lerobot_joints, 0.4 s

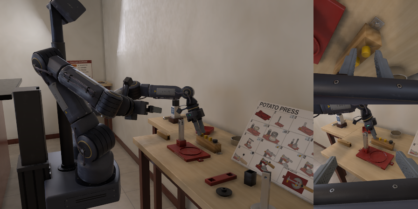R joints 55 -45 -6 142 59 86 64, 259 -207 275, 77 58 -27, 61 -79 3, 110. L joints 7 67 54 55 122 -69 156, 659 15 67, 19 -32 -93, 87 49 0, 33. Torso joints 521. Base. Camera -109 -1171 500, 39 90 -20, 92 -40 -2
{"right_j1.pos": 55.2, "right_j2.pos": -44.6, "right_j3.pos": -5.6, "right_j4.pos": 141.9, "right_j5.pos": 59.3, "right_j6.pos": 85.6, "right_j7.pos": 64.0, "right_grip.pos": 100, "left_j1.pos": 6.8, "left_j2.pos": 67.5, "left_j3.pos": 53.9, "left_j4.pos": 55.3, "left_j5.pos": 122.4, "left_j6.pos": -68.5, "left_j7.pos": 156.1, "left_grip.pos": 30, "t1.pos": 521.1, "forward.pos": 0.0, "left.pos": 0.0, "turn_left.pos": 0.0}

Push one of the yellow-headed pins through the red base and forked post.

{"right_j1.pos": 55.2, "right_j2.pos": -44.6, "right_j3.pos": -5.7, "right_j4.pos": 141.9, "right_j5.pos": 59.3, "right_j6.pos": 85.7, "right_j7.pos": 64.0, "right_grip.pos": 100, "left_j1.pos": 6.6, "left_j2.pos": 68.2, "left_j3.pos": 53.6, "left_j4.pos": 55.0, "left_j5.pos": 122.1, "left_j6.pos": -67.9, "left_j7.pos": 156.1, "left_grip.pos": 0, "t1.pos": 521.1, "forward.pos": 0.0, "left.pos": 0.0, "turn_left.pos": 0.0}
